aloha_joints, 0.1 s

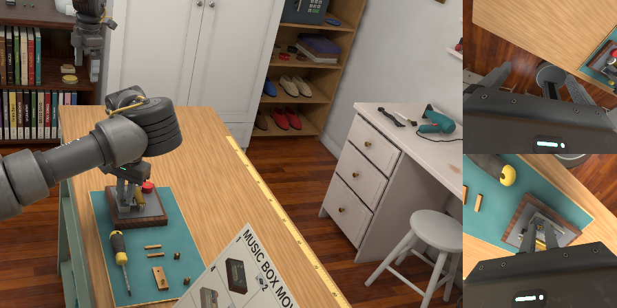R joints 108 7 -111 97 -70 16 147, 510 -62 77, 0 0 -100, -54 84 0, 18. L joints 139 28 -134 89 -74 42 140, 546 320 278, 0 0 -100, 0 -100 0, 110. Torso joints 698. Base. Camera -24 -1012 910, 59 63 -51, 79 -58 20
[2.425, 0.483, -2.346, 1.554, -1.299, 0.736, 2.446, 1.00, 1.882, 0.123, -1.932, 1.685, -1.220, 0.272, 2.558, 0.16, 0.698, 0.000, 0.000, 0.000]

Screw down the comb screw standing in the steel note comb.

[2.425, 0.483, -2.345, 1.555, -1.299, 0.736, 2.447, 1.00, 1.881, 0.124, -1.931, 1.686, -1.220, 0.270, 2.562, 0.21, 0.698, 0.000, 0.000, 0.000]
